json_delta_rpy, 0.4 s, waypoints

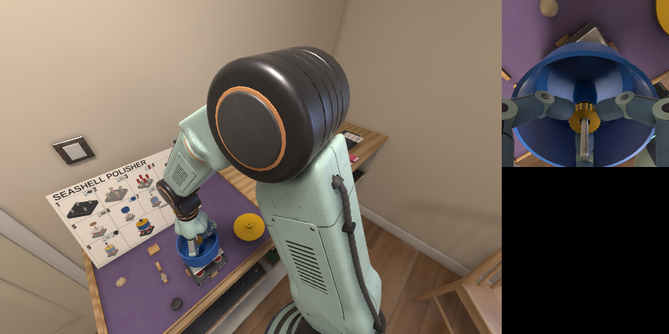R 381 79 999, -1 0 -100, -91 -42 1, 23, tips 0 -20 132, 16 10 132, -17 9 132. Base. Camera 34 154 1571, 58 -50 -64, -65 -76 0

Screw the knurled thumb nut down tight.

{"arm": {"position": {"x": -0.2, "y": 0.2, "z": 0.1}, "rotation": {"roll": 0.3, "pitch": 0.2, "yaw": 41.7}, "grip": 0.22, "thumb": {"thumb_x": 0.0, "thumb_y": -4.2, "thumb_z": 0.1}, "index": {"index_x": 2.5, "index_y": 1.5, "index_z": 0.0}, "middle": {"middle_x": -2.6, "middle_y": 1.6, "middle_z": 0.0}}}
